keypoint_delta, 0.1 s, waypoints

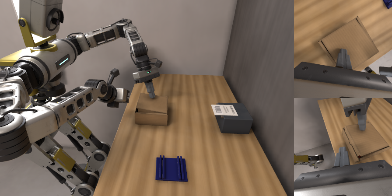R -99 436 716, 37 64 67, 93 -20 -32, 0. L 16 445 774, 25 91 -32, -79 0 -62, 0. Base. Camera 533, -1 51 86, 100 2 0

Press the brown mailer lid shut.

R501501500499499500499499500 L500501500 B500500500
